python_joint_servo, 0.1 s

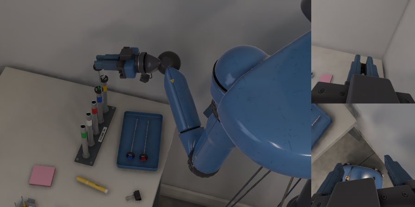R joints -32 -4 108 -4 -85 11, 433 -14 142, 32 12 -94, 36 -93 0, 94. L joints -3 6 115 -62 -69 50, 569 378 400, 56 80 -19, 82 -57 -2, 15. Torso joints 768. Camera -510 752 1604, 55 -30 -78, -43 -90 5
right.servo_j([-0.556, -0.064, 1.891, -0.066, -1.481, 0.184])
right.gripper.move(0.094)
left.servo_j([-0.048, 0.097, 2.008, -1.090, -1.213, 0.874])
left.gripper.move(0.015)
torso.move(0.768)

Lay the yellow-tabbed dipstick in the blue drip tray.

right.servo_j([-0.556, -0.063, 1.888, -0.066, -1.481, 0.184])
left.servo_j([-0.104, 0.122, 2.012, -0.963, -1.406, 0.685])
left.gripper.move(0.000)
